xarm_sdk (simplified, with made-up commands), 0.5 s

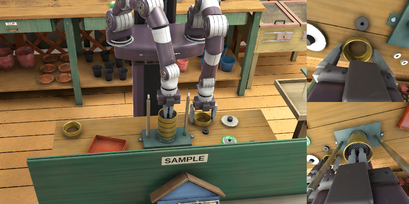R 410 1 150, 0 1 -100, 1 -100 -1, 11. L 313 190 28, 1 0 -100, 0 -100 0, 94. Base. Camera 1605 -217 1168, -78 10 -62, 11 99 2
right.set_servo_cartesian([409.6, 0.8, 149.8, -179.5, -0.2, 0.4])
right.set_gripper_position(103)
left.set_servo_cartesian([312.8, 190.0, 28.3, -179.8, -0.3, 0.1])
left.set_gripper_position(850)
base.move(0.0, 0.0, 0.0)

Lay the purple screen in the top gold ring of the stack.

right.set_servo_cartesian([409.8, 0.4, 148.8, -179.7, -0.2, 0.4])
right.set_gripper_position(312)
left.set_servo_cartesian([312.1, 190.3, 28.4, -179.8, -0.4, 0.1])
left.set_gripper_position(617)
